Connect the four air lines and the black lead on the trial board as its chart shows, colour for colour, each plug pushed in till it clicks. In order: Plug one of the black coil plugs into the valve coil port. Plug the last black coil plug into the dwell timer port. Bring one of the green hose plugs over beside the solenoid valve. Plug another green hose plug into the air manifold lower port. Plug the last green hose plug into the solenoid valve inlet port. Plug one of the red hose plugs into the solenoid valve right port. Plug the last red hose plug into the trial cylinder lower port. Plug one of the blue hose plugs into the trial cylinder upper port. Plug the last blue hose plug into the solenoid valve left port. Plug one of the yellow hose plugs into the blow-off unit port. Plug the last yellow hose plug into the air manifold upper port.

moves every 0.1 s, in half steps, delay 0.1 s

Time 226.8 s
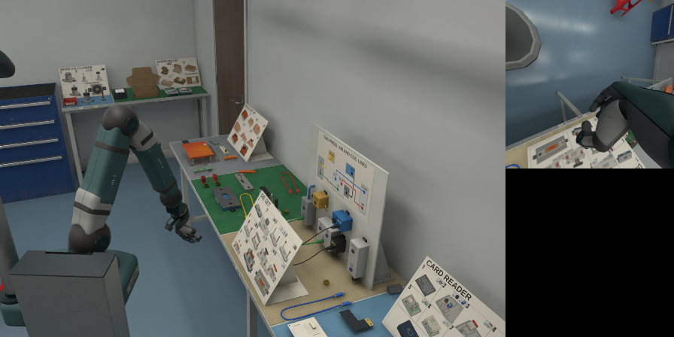C526 R445740585569573497443557559013t517528606i517567608m506543574e406605539

B501499576
B501499572
R500500500 B501499568
B501499563
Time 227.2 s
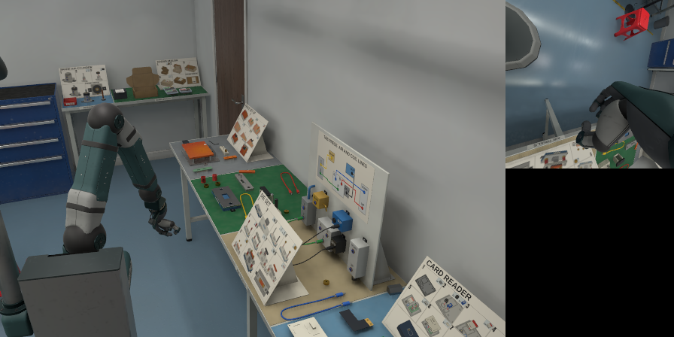C526 R423740596568573512431557545013t517528606i517567608m506543574e395605542

B501499557
B501499549
B501499542
B501499535
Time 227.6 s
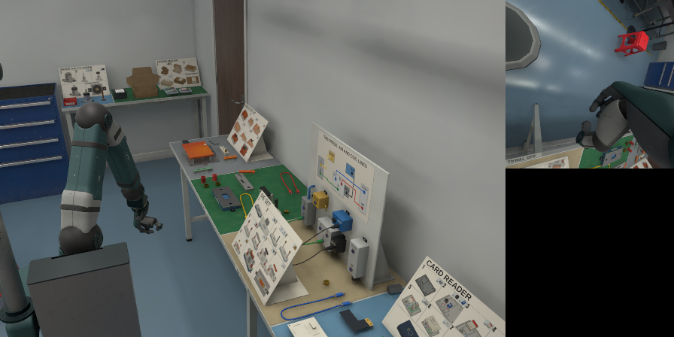C526 R408740600565573521426557535013t517528606i517567608m506543574e388605543

R502500501 B501499527
B500499519
B500499510
R501500498500502500500 B501499503
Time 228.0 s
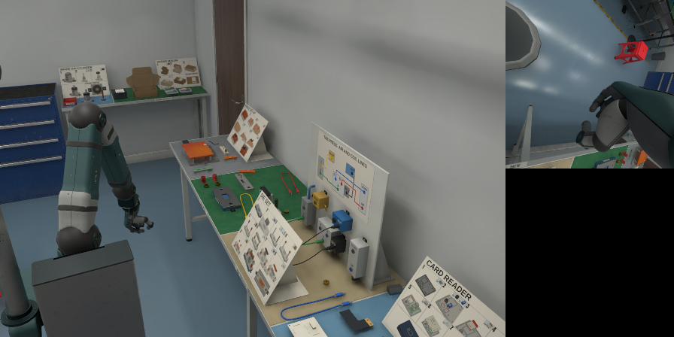C526 R399740602564573526423557530013t517528606i517567608m506543574e384605543

B504499498
R500500500500500500500 B507499497
B511499498
B515499499
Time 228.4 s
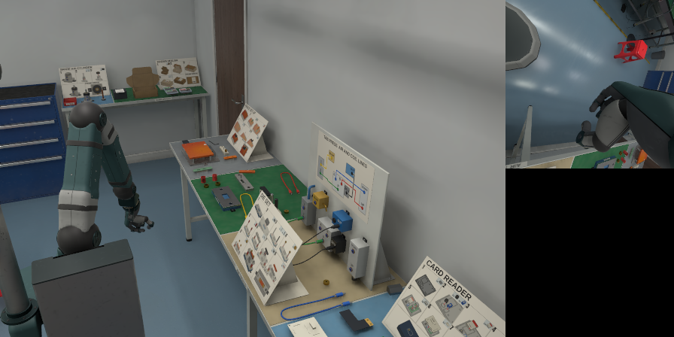C526 R400740603564573525424557531013t517528606i517567608m506543574e383605546

B519499499
B522499499
B526499499
B529499499
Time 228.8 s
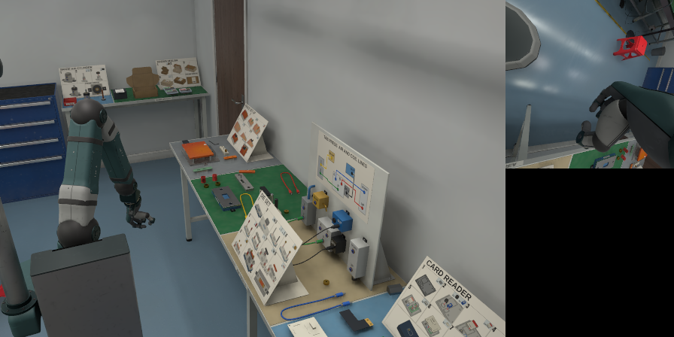C526 R400740612565573523425557534013t517528606i517567608m506543574e381605554

B533500499
B537500498
B540500496
B543500494
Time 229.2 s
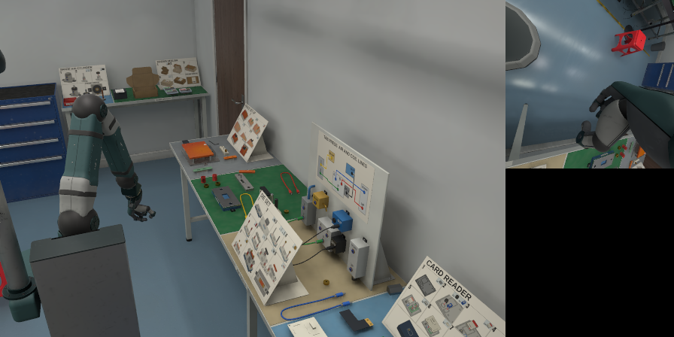C526 R398740623565573521426557536013t517528606i517567608m506543574e378605565

B547500492
B550500490
B552501489
B555501487
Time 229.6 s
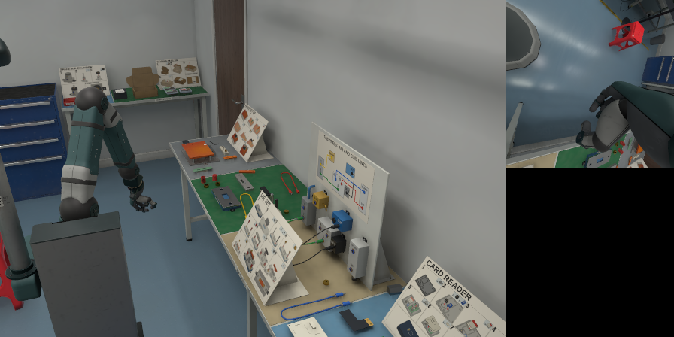C526 R395740644566573518428557539013t517528606i517567608m506543574e372605588

B558500483
B560500481
B563500481
B565500479
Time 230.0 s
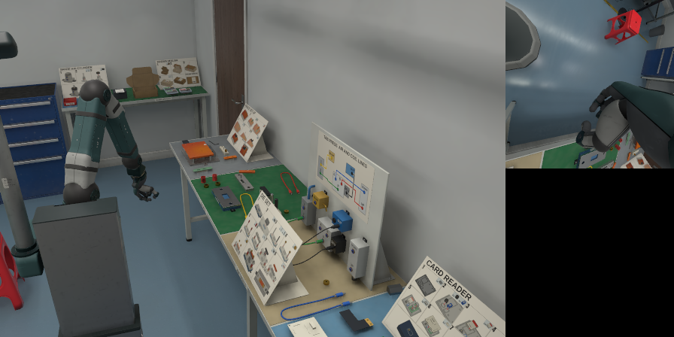C526 R394740667567573514430557543013t517528606i517567608m506543574e368605613

B567500477
R502500501 B568500476
B570499475
B572499473
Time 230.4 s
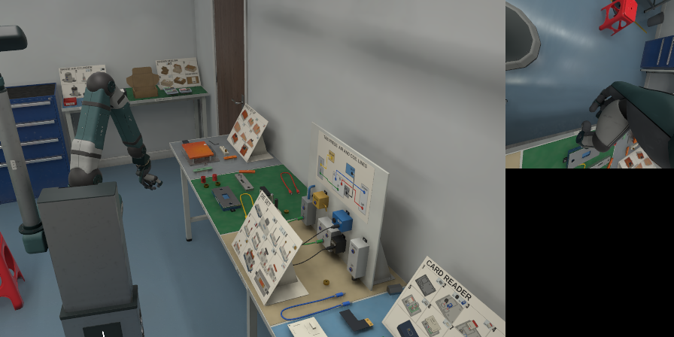C526 R394740694568573509433557548013t517528606i517567608m506543574e365605641

B573499474
B574499474
B575499473
R501500498 B576499473
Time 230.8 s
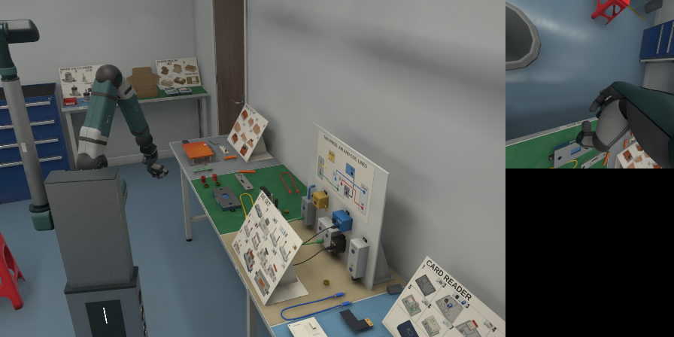C526 R397740722569573504437557553013t517528606i517567608m506543574e363605672

B576498472
B577498472
B577498474
B576499475
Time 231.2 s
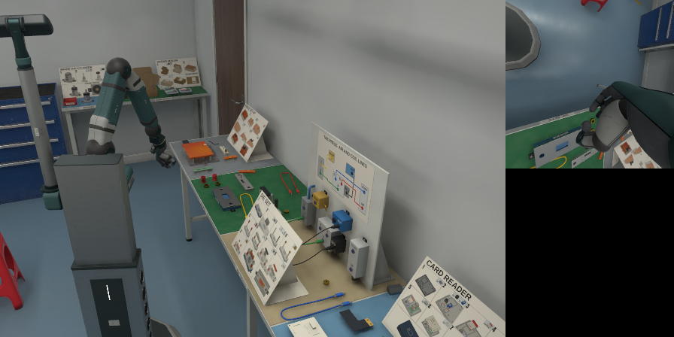C526 R402740751569573498441557558013t517528606i517567608m506543574e365605703

B576498474
B576498473
B575498474
B575498475
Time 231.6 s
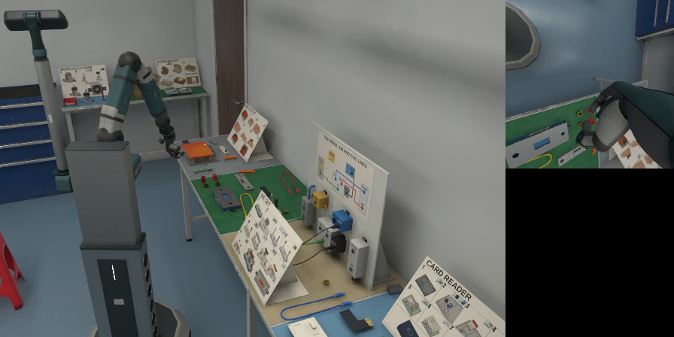C526 R410740778568573493446557562013t517528606i517567608m506543574e368605734

B574498475
B573498476
B570499477
B569499478
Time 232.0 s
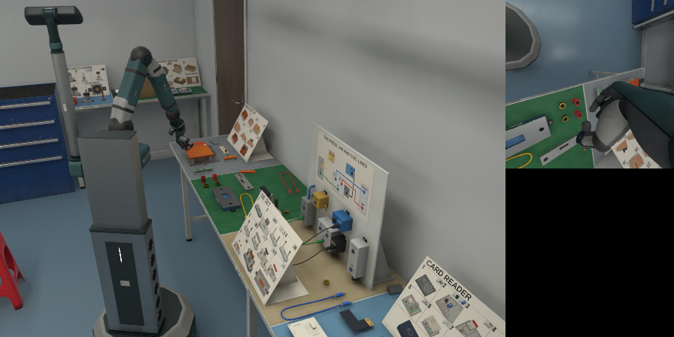C526 R419740805568573488451557566013t517528606i517567608m506543574e374605764

B567499477
B565498476
B563498478
B561499480
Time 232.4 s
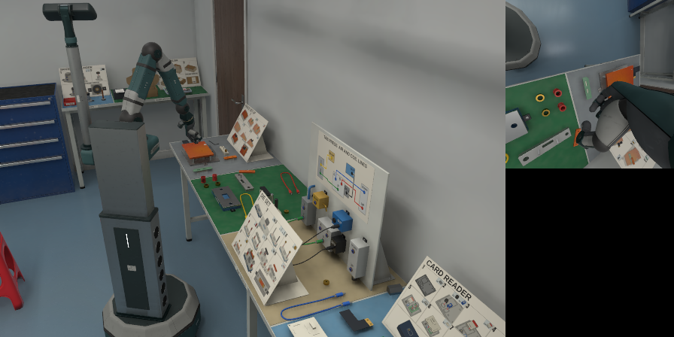C526 R429740828567573483456557569013t517528606i517567608m506543574e382605790

R500500500 B558499482
B556499481
R500500500 B553499482
B550499483
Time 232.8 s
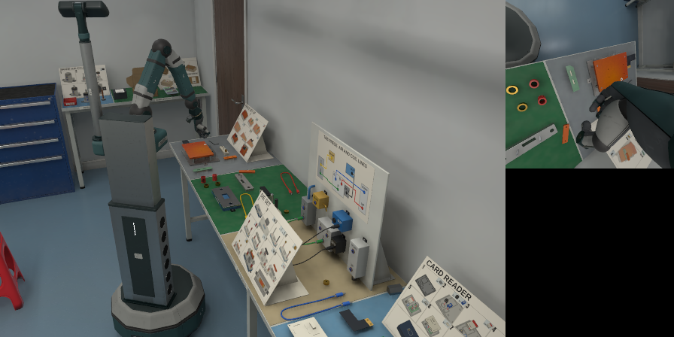C526 R438740847566573480460557572013t517528606i517567608m506543574e389605812

B547499484
B544499486
B541499487
B537499488
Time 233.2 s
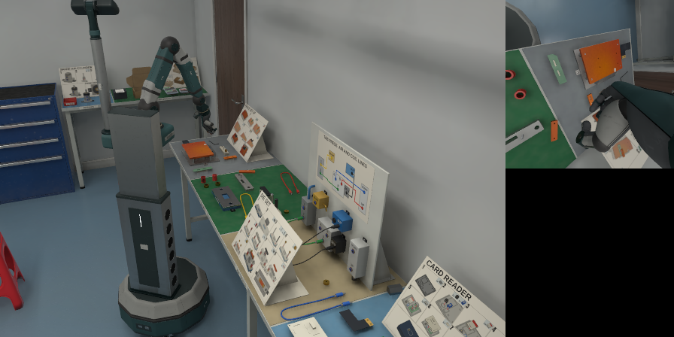C526 R447740862565573477463557574013t517528606i517567608m506543574e396605829

B534499489
B530500491
B526500492
B523500492
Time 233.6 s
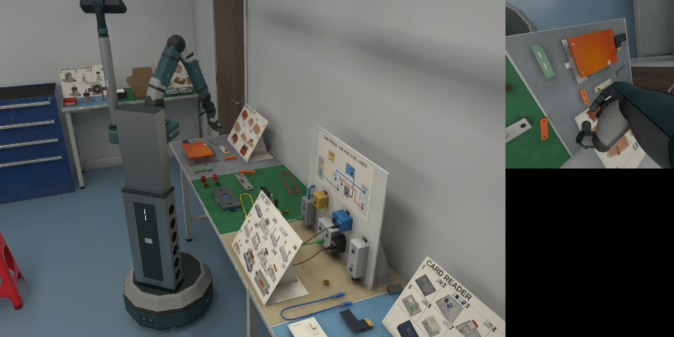C526 R452740871564573475465557574013t517528606i517567608m506543574e400605838

B519500492
B515500494
B511500496
B508500497
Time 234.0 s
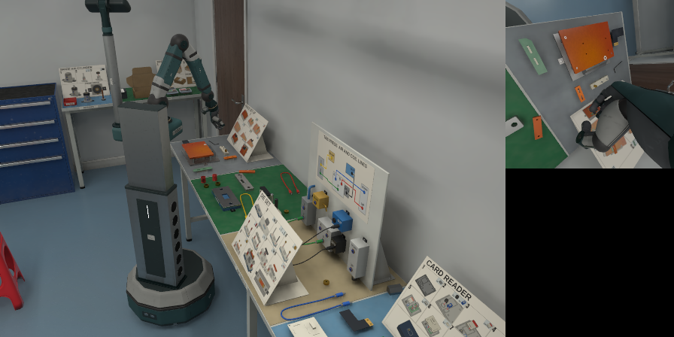C526 R456740877563573474466557575013t517528606i517567608m506543574e404605847

hold
hold
hold
hold
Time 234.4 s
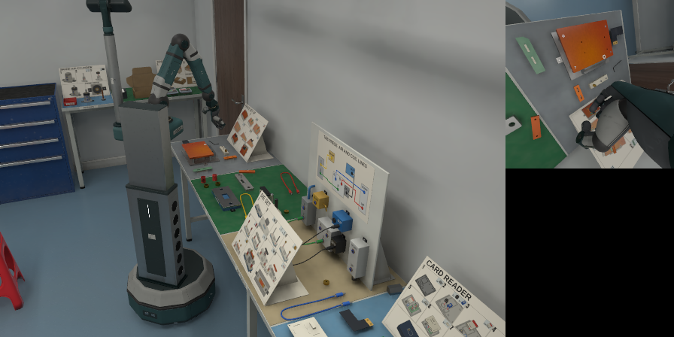C526 R456740878563573474466557575013t517528606i517567608m506543574e404605847

hold
R527510487502512501500
R554520470503524502500
R575528455504532501500
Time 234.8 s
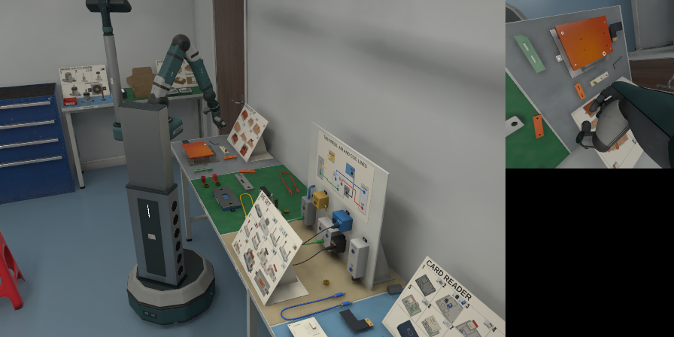C526 R462742875560573469473556579013t517528606i517567608m506543574e408607847

R584532445504536501500
R585534438504538501500
R583534434506538499500
R582536431507536498500
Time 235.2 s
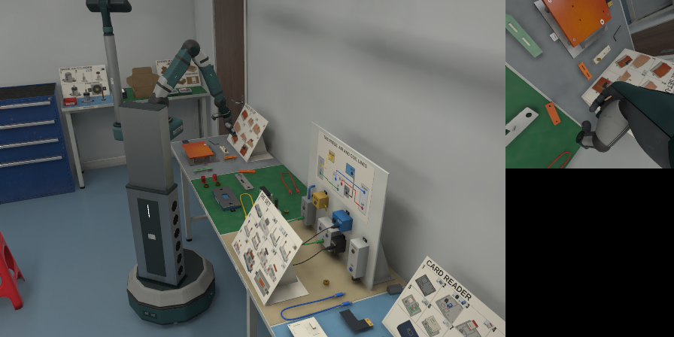C526 R479749862549576457495552585013t517528606i517567608m506543574e422614845

R580536427507536498500
R576538427508536496500
R574538425509536494500
R574538423509536494500
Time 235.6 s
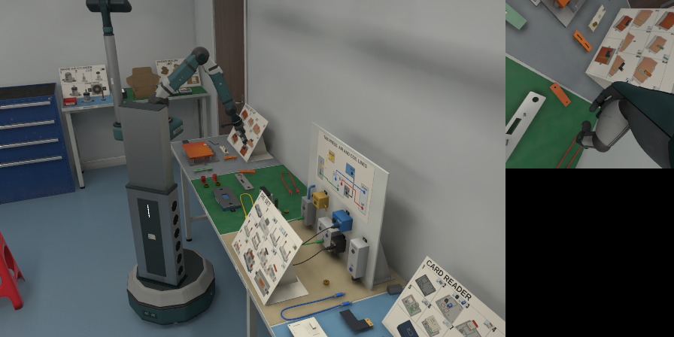C526 R495758847538577449519547586013t517528606i517567608m506543574e434623839

R574538423508536493500
R572540421509534491500
R571540423510534490500
R571538423511534488500
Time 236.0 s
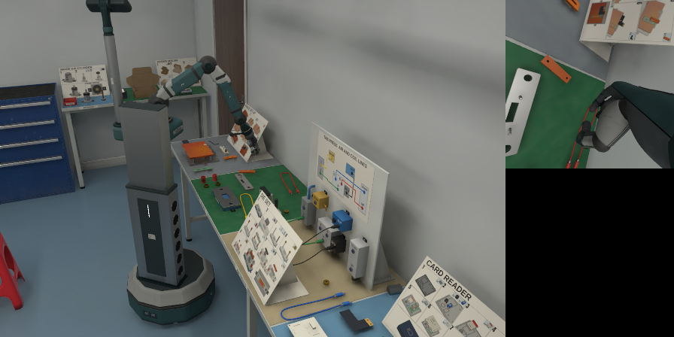C526 R510767831528579446544540581013t517528606i517567608m506543574e444634830

R574538425511534485500
R576538427512532484500
R576536429513532482500
R576536429511532481500
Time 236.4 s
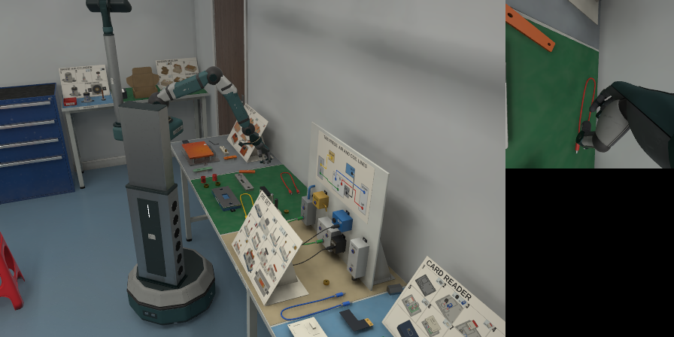C526 R526775815522582447566528570013t517528606i517567608m506543574e451647822

R575538428511530481500
R573538427513530482500
R571536426513530482500
R570536425512528484500
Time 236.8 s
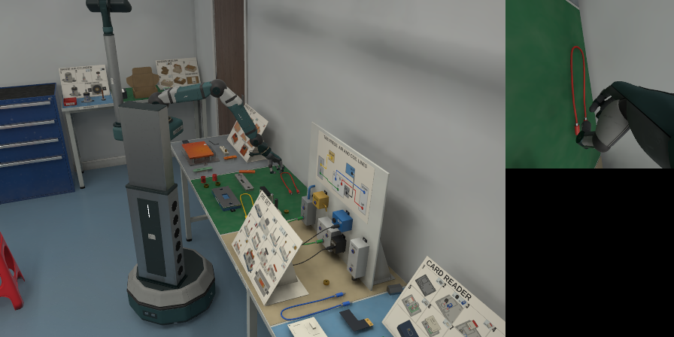C526 R541783799520584450583513555013t517528606i517567608m506543574e456663813

R569536426512526484500
R559530436509522487500
R544522453507516490500
R526512474505510494500
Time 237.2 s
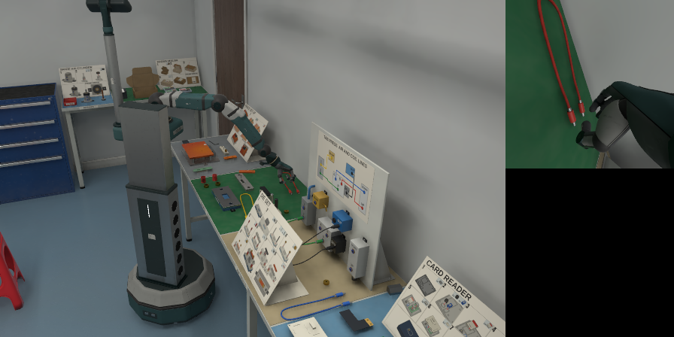C526 R553789787519586453591503542013t517528606i517567608m506543574e457677808

hold
hold
R500498500
hold
hold
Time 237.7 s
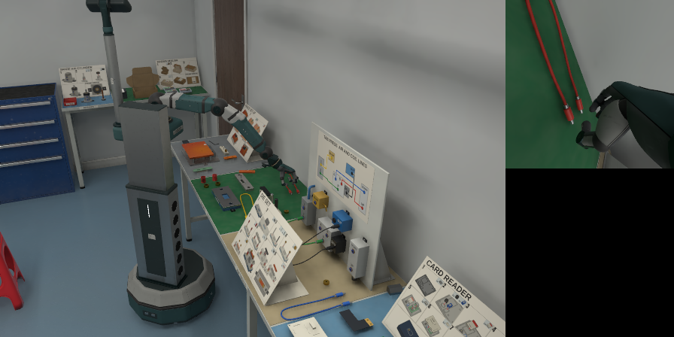C526 R555790785520586454592500539013t517528606i517567608m506543574e457682806

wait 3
R502512501
R502526504
R500538507502500501500
R501540508
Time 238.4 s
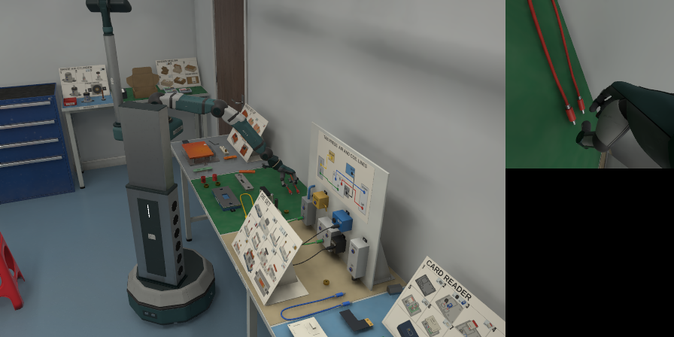C526 R555794785519587454592500539013t517528606i517567608m506543574e456687807

R500540507501500498500
R500534507
R499526504
R500518503
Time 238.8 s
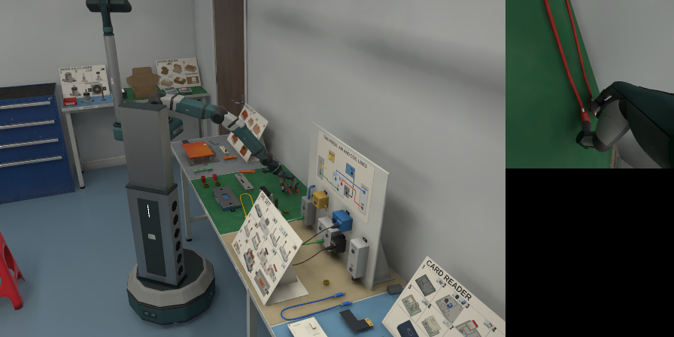C526 R555802787520587455592500539013t517528606i517567608m506543574e455695808

R499508502
R499502502
hold
hold
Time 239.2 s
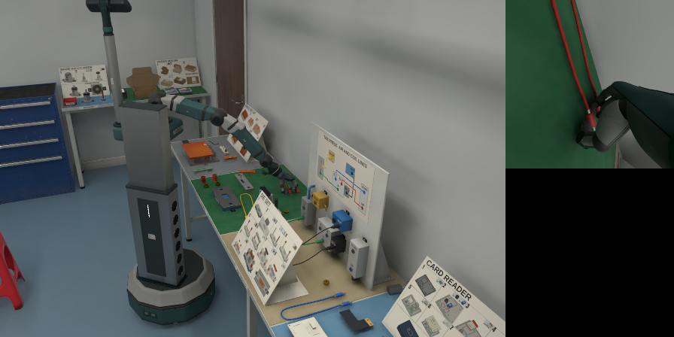C526 R555803787520587455592500539012t517528606i517566607m506543574e455697808

hold
R500502500t500505500i500495500
R500504500
hold
Ri500496500
Ri500496500
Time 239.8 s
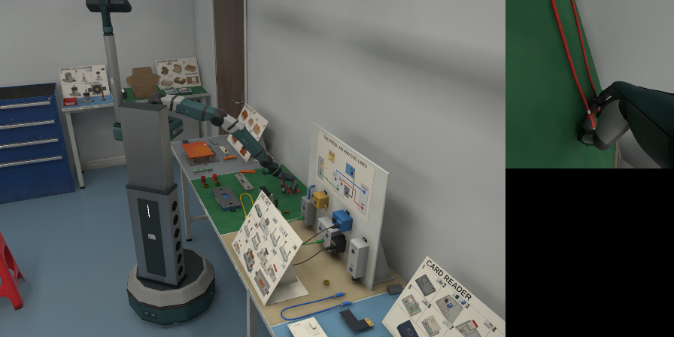C526 R555803787520587455592499539006t517532606i518562607m506543574e455697808

Rt500501500
Rt500500499i500499499
Rt501505497i501494497m500500498
Rt502511494i502490494m500500497
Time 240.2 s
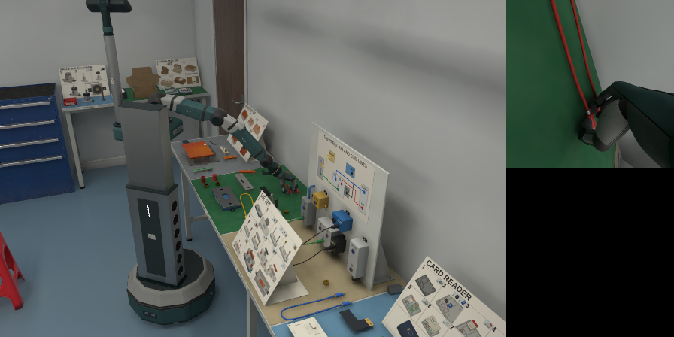C526 R555803787520587455592499539005t517532606i518560607m506543574e455697808

Rt502512495i502489495m500500497
Rt502513494i502488495m500500497
Rm500500497
R500500500t502516492i503486493m500500497
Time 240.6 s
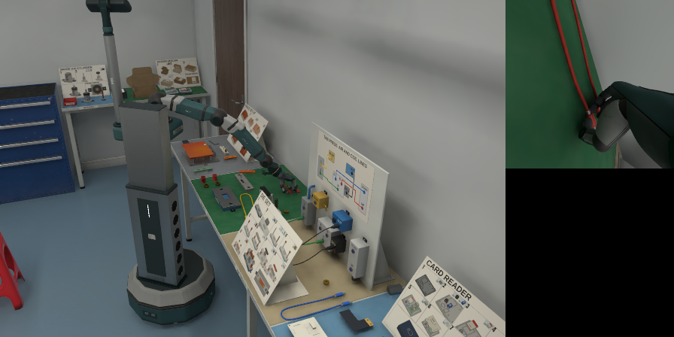C526 R555804787520587455592500539003t517534606i518559607m507543570e455697808

R500490500t503521488i504482489m500500497
R503474500498498499500t503521487i504481488m500500497
R506454499497498498500t503519489i504483490m500500497
R507438500496496495500t502514493i503486493m500500497
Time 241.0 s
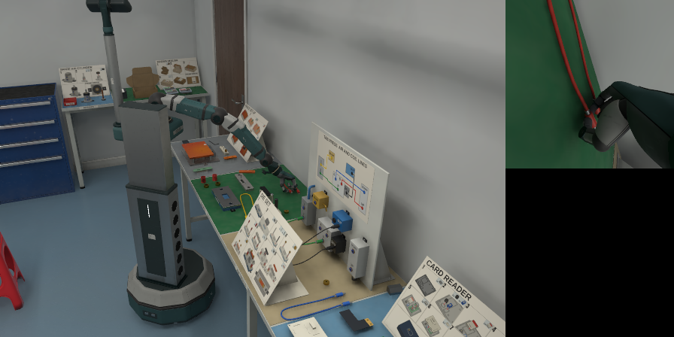C526 R556800787521586454592499540001t518535606i518558607m507543566e456691808

R510420500493496492500t501509495i502490495m500500497
R511406498491494491500i502490495m500501498
R510396497489492487500t501511494i502489494
R506392499488492486500m500502499
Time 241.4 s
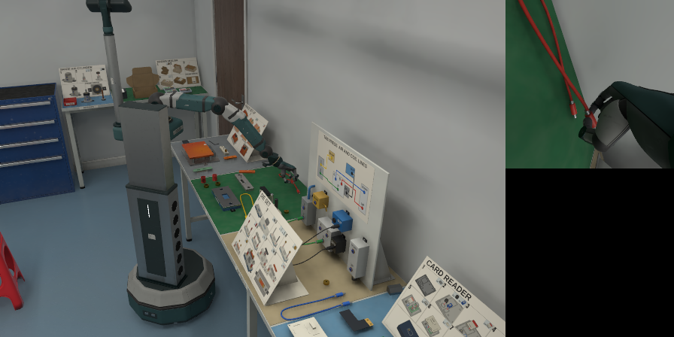C526 R558782787528582451590496544002t518534606i518558607m507544563e457673808

R501390498488492486500t502514493i503487493
R497392498488492486500t502516491i503485491
R493392500486492485500t502518490i503483490
R490392503486492485500t503520488i504482488
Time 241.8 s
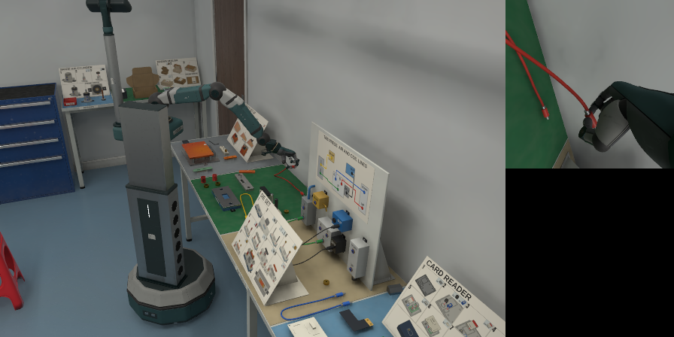C526 R558758787540573445586490550003t518534606i519558607m507546562e453654809

R487392508487492488500t503522486i504480486
R486394512488494489500
R485394517488494489500
R485396521490492490500
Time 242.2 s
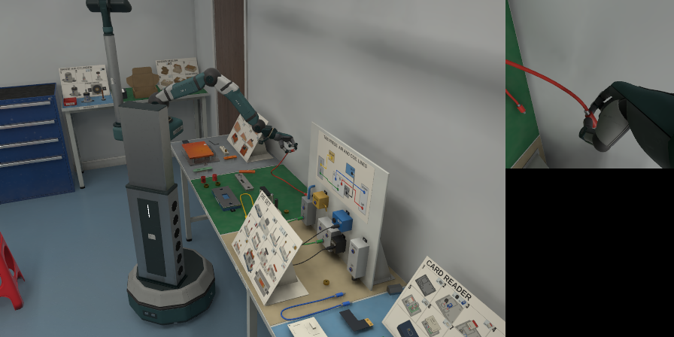C526 R556734789550563441582487556002t517535606i518558607m507546562e445637811

R486394527490492490500
R483396530491492491500
R481400533493492492500
R480400537492492494500
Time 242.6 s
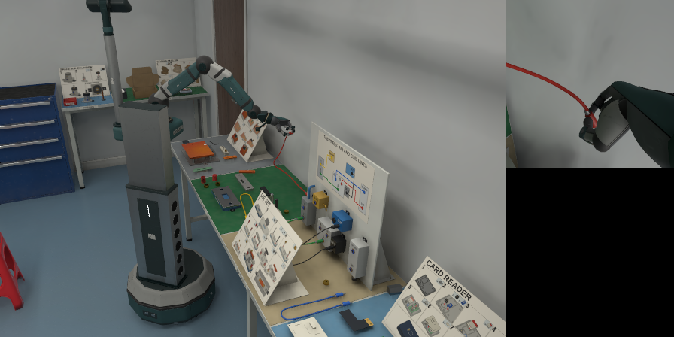C526 R553714794557556440578486561002t517535606i518558607m507546562e438626814

R479400542494492495500
R477402545495492496500
R476404547495492496500t503520488i504481487
R473406547495490496500
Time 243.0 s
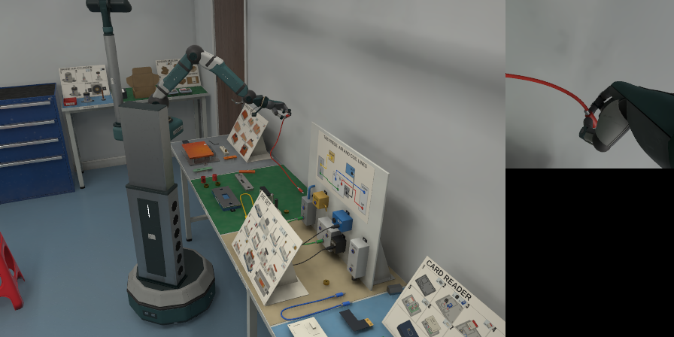C526 R548690804564550441573486567002t517535606i518558607m507546562e422611819

R471406550495490496500t504521487i505480486
R468408554498490496500t503519489i504482488
R468410558500490497500t503521487i504480486
R467416562498488499500t503520488i504481487
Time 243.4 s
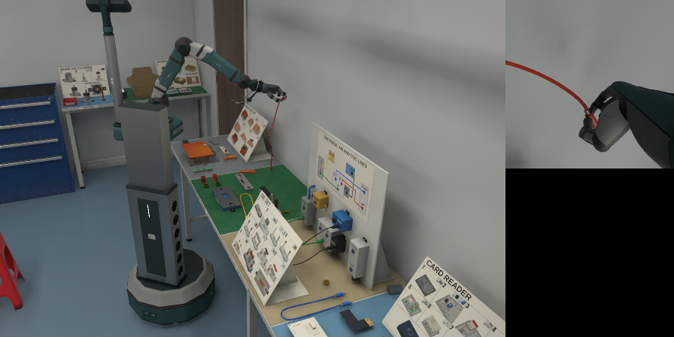C526 R542670816569546445567486573002t518535606i518558607m507546562e408603823

R468420568498488499500
R470426575501486498500t503521487i504480486
R471432580501486498500t503520488i504481487
R472436586501484498500
